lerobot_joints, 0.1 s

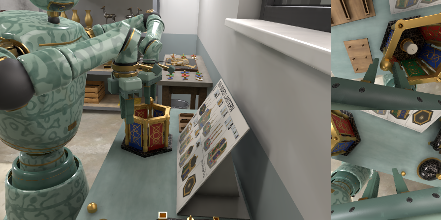R joints 112 49 -82 118 142 -123 73, 469 -200 221, 0 0 -100, 64 -77 0, 32. L joints 129 36 -113 122 126 -86 92, 443 132 154, 0 0 -100, -24 -97 0, 34. Torso joints 184. Base. Camera 709 -824 516, -19 91 -38, 98 22 3
{"right_j1.pos": 111.9, "right_j2.pos": 48.7, "right_j3.pos": -81.8, "right_j4.pos": 118.0, "right_j5.pos": 142.0, "right_j6.pos": -123.1, "right_j7.pos": 72.9, "right_grip.pos": 29, "left_j1.pos": 128.6, "left_j2.pos": 35.5, "left_j3.pos": -113.1, "left_j4.pos": 122.2, "left_j5.pos": 125.9, "left_j6.pos": -86.2, "left_j7.pos": 92.3, "left_grip.pos": 31, "t1.pos": 184.2, "forward.pos": 0.0, "left.pos": 0.0, "turn_left.pos": 0.0}

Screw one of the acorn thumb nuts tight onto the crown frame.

{"right_j1.pos": 111.9, "right_j2.pos": 48.7, "right_j3.pos": -81.8, "right_j4.pos": 117.9, "right_j5.pos": 141.9, "right_j6.pos": -123.1, "right_j7.pos": 72.9, "right_grip.pos": 29, "left_j1.pos": 128.6, "left_j2.pos": 35.6, "left_j3.pos": -113.1, "left_j4.pos": 122.2, "left_j5.pos": 126.0, "left_j6.pos": -86.3, "left_j7.pos": 92.3, "left_grip.pos": 0, "t1.pos": 184.2, "forward.pos": 0.0, "left.pos": 0.0, "turn_left.pos": 0.0}
